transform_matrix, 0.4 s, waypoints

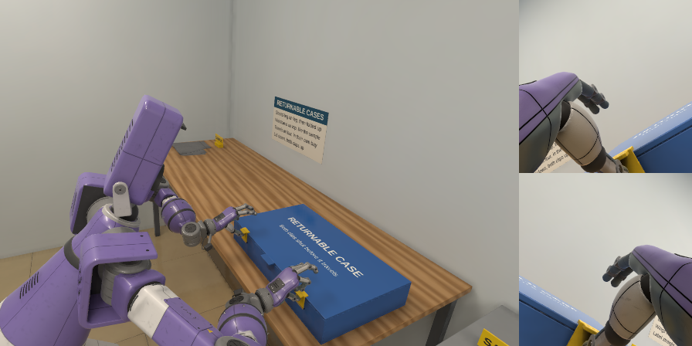R 565 -240 133, 89 0 -46, 46 0 89, 85, tips 15 -4 124, 24 95 125, 7 96 125, -10 40 66. L 568 141 133, 89 0 -46, -46 1 -89, 83, tips 15 2 124, 24 -95 126, 6 -96 125, -10 -40 66. Base. Camera 27 -839 789, 47 80 -37, 87 -49 6
right matrix: 0.003 0.456 0.890 0.565 1.000 -0.004 -0.002 -0.240 0.002 0.890 -0.456 0.133; gripper: 0.085; thumb: 0.015 -0.004 0.124; index: 0.024 0.095 0.125; middle: 0.007 0.096 0.125; ring: -0.010 0.040 0.066
left matrix: 0.000 -0.459 0.889 0.568 -1.000 0.005 0.003 0.141 -0.006 -0.889 -0.459 0.133; gripper: 0.083; thumb: 0.015 0.002 0.124; index: 0.024 -0.095 0.126; middle: 0.006 -0.096 0.125; ring: -0.010 -0.040 0.066
base: 0.000 0.000 0.000

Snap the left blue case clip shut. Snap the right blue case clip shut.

right matrix: 0.004 0.455 0.891 0.567 1.000 -0.004 -0.002 -0.240 0.003 0.891 -0.455 0.133; gripper: 0.081; thumb: 0.016 0.000 0.125; index: 0.023 0.095 0.125
left matrix: 0.000 -0.453 0.891 0.569 -1.000 0.005 0.002 0.141 -0.005 -0.891 -0.453 0.133; gripper: 0.067; thumb: 0.016 -0.004 0.125
